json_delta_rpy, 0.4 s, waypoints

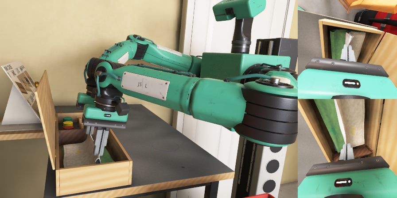R 653 111 80, 15 2 -99, 98 15 16, 2. L 625 275 79, 16 2 -99, 97 16 16, 2. Base. Camera 632 881 351, -22 -96 -20, -98 21 6

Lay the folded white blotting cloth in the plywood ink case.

{"right": {"position": {"x": -17.5, "y": -2.1, "z": -21.5}, "grip": 0.00}, "left": {"position": {"x": -16.7, "y": -2.6, "z": -21.3}, "grip": 0.00}}
